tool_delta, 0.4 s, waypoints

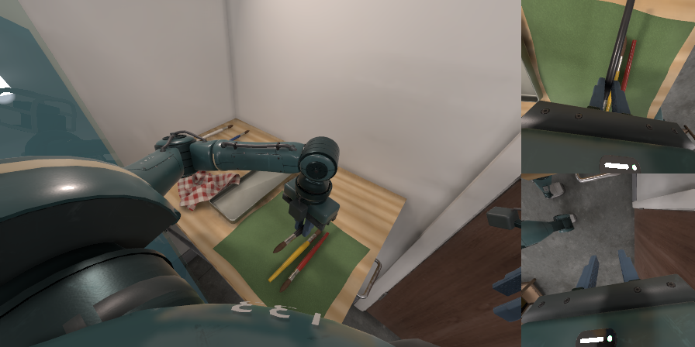R 399 374 109, 1 100 0, 63 0 78, 36. L 102 424 277, 0 100 -1, 63 0 -78, 13. Base. Head 38 42. Camera 1310, 0 67 74, 100 0 0

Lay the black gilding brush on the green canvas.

R500500500 L471569530500500485497 B500500500
